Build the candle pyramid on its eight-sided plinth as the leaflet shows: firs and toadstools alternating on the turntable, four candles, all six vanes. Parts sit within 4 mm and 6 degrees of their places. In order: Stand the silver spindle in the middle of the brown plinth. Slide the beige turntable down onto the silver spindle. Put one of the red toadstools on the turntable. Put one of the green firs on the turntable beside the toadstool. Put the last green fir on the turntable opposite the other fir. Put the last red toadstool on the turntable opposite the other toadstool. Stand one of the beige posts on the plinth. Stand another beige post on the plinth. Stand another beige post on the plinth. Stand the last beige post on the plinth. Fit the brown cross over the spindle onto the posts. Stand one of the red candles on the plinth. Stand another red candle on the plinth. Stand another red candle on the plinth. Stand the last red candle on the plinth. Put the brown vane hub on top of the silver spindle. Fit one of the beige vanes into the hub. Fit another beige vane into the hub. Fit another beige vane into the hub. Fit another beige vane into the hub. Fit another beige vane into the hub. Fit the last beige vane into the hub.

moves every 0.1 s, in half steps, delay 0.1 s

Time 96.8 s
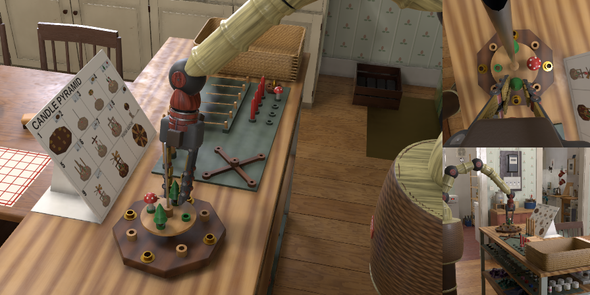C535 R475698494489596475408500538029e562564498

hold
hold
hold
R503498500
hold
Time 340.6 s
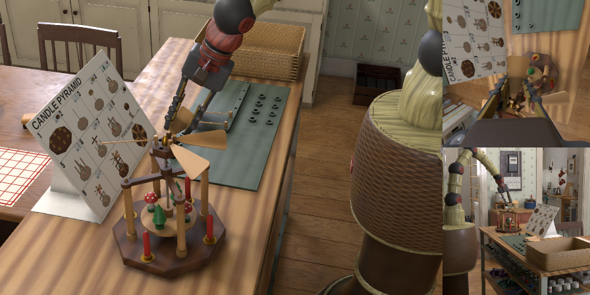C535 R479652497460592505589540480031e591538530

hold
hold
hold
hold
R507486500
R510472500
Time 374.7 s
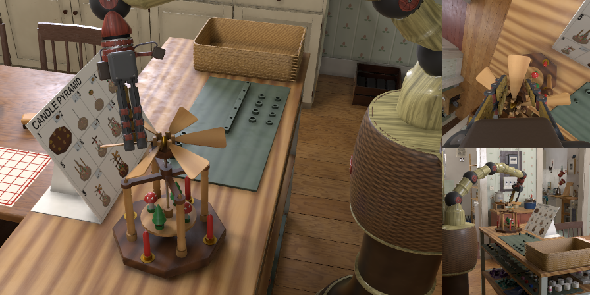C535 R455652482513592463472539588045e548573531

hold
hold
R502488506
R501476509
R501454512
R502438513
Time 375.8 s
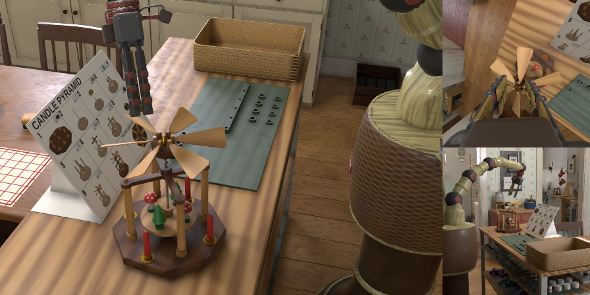C535 R460632486513592463472539588045e554564533

R572460525
R552474517
R533484511
R519490506
R512492506
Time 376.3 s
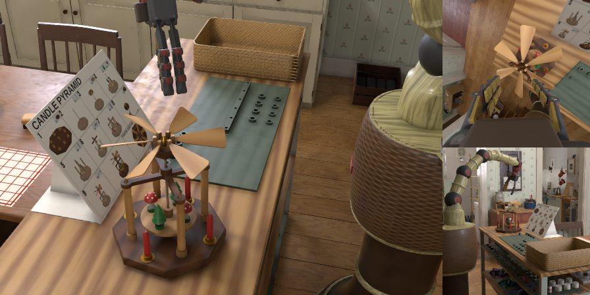C535 R475625490513592463472539588080e568549537

R508494504
hold
hold
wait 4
R503496500
hold
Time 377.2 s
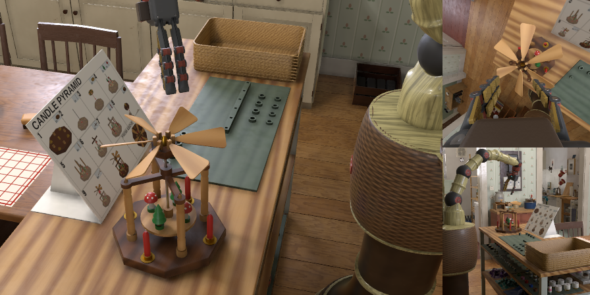C535 R475624491513592463472539588080e570548537

hold
hold
hold
hold
hold
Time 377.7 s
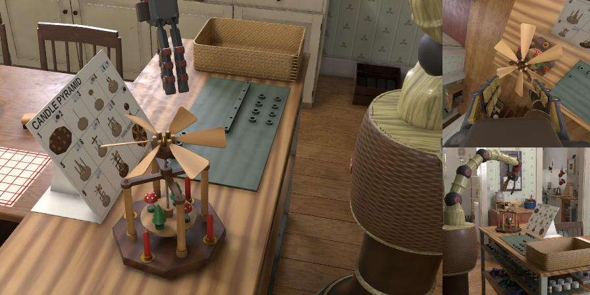C535 R475624491513592463472539588080e569548537

hold
hold
hold
hold
hold
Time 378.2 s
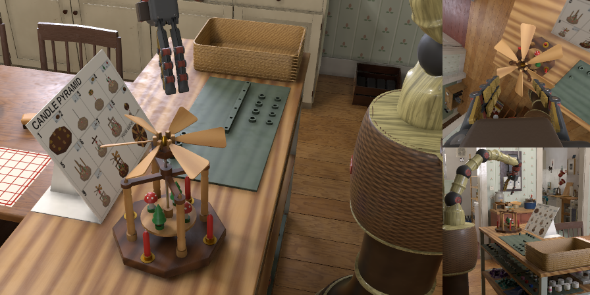C535 R475624491513592463472539588080e569548537

done
